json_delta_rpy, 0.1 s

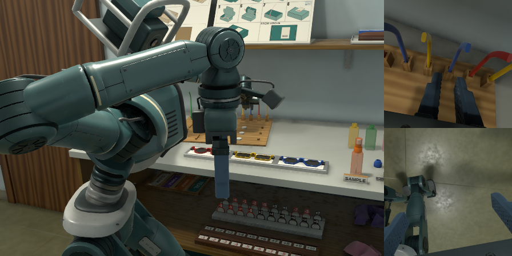R 252 -386 1087, 0 0 -100, -2 -100 0, 110. L 399 762 887, 16 74 -66, 98 -21 0, 18. Base. Camera 243 -984 1365, -6 95 -31, 100 5 -5

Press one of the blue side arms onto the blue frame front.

{"left": {"position": {"x": 2.6, "y": 8.3, "z": -5.3}, "rotation": {"roll": -0.7, "pitch": -0.3, "yaw": 0.0}}}
